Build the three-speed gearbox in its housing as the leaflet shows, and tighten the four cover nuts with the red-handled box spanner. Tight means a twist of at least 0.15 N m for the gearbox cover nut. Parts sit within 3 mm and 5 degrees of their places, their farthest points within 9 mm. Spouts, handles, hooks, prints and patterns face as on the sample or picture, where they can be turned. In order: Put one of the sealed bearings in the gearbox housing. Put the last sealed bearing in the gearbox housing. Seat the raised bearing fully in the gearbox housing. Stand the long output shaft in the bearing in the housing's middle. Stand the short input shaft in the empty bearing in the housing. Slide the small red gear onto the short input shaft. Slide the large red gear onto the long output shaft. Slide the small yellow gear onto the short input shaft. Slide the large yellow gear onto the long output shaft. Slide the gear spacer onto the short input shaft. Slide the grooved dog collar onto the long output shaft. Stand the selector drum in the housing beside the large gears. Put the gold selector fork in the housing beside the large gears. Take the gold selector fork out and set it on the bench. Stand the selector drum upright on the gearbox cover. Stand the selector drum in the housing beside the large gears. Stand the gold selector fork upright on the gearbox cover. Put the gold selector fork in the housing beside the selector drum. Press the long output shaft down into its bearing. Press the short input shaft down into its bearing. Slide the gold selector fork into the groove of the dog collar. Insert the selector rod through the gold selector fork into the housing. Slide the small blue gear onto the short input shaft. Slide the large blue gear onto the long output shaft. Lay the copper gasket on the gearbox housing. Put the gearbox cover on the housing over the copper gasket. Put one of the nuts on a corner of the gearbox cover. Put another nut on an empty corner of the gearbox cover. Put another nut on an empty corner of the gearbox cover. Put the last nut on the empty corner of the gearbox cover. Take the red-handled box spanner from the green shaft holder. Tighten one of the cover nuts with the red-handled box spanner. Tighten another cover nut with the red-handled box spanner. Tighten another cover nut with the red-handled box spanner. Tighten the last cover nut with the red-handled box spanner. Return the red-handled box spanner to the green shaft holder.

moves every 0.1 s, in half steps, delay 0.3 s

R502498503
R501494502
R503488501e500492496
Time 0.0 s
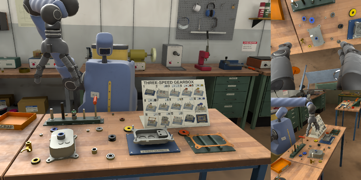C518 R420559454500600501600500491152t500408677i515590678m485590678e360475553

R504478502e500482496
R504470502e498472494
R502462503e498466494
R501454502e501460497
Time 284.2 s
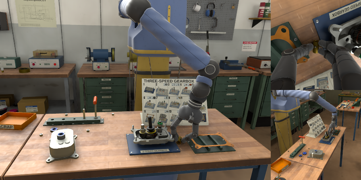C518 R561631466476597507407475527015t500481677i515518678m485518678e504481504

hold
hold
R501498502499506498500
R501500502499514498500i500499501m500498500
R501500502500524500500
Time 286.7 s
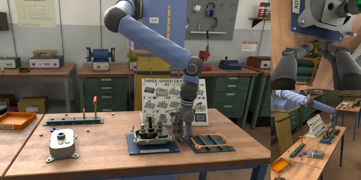C518 R562630468498600508470491595014t500481677i515518677m485517678e478493504

R500500504
R499504503497500499500i500499500
R502504503
R502504503
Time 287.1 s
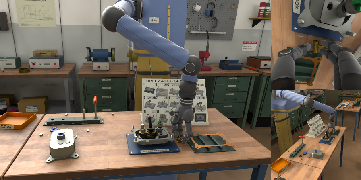C518 R562630468499600504469496595030t500473676i515525678m485525678e475492504

hold
R501498502
hold
hold
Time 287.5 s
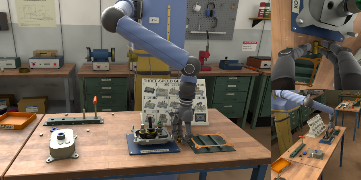C518 R562631468499600503470496595029t500473676i515525678m485525678e475493504

hold
R502498503
R503500505497498499500
R505504504
R502506503
R501508502
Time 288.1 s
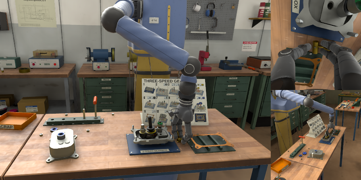C518 R562631468499600503469497595029t500473676i515525678m485525678e475493504

R501498502
Rt500500501
hold
hold
hold
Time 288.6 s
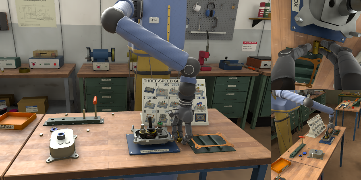C518 R562632468500600502469498595028t500474676i515525678m485525678e475494505

hold
R500498504500500500500t500503500i500497500m500497500
Rt500505500i500495500m500496500
Rm500496500
Rt500505500i500495500m500496500
Rt500505500i500495500m500496500
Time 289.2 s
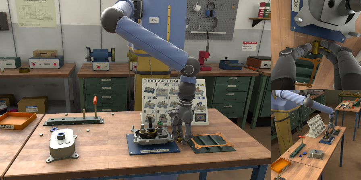C518 R562632468500600502469498595026t500475676i515523678m485524678e474494505

Rt500499500i500501500m500496500
Ri500501499m500496500
Rt500504499i500496499m500499500
Rt500511497i500492498m500496498
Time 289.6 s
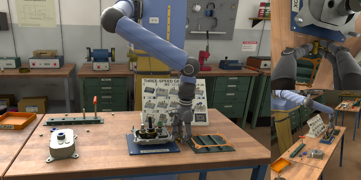C518 R562632468500600502469498595018t500479677i515520679m485519678e474494505

Rt500516494i500488496m500492496
Rt500517493i500487495m500489495
Rm500489496
R501498502t500515494
hold
